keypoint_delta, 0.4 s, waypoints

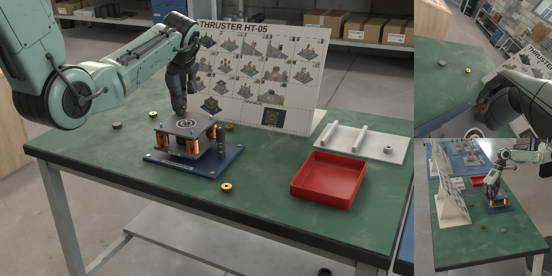R -96 456 1028, 0 100 0, -4 0 100, 14, tips 21 41 148, 31 72 149, 9 76 150, -13 48 74. Base. Camera 565, -2 47 88, 100 5 0

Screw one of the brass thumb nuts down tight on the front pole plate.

R499500500490500515509500486t501528488i497486495m498482492r500501496 B500500500
